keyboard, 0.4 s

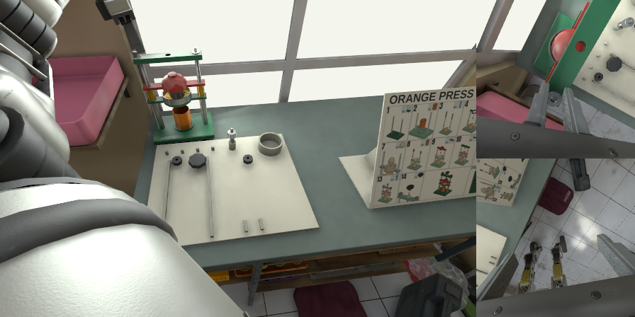R 466 133 131, 0 100 0, 75 0 -66, 110. L -266 239 623, 15 99 7, 41 0 -91, 19. Base. Head 41 48. Camera 540, 0 74 67, 100 0 0

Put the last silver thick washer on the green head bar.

L> f12 w1 x19
